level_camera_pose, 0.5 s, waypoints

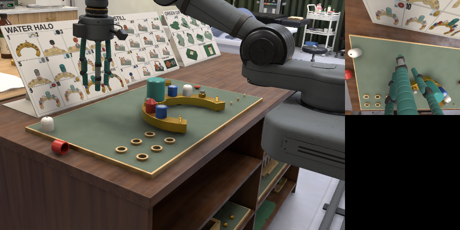R -221 313 1094, -4 100 1, -29 -2 96, 57. Base. Camera 426, 1 35 94, 100 -4 0
R445578523496600501471498596057 B500500500

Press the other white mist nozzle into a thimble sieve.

B498580499
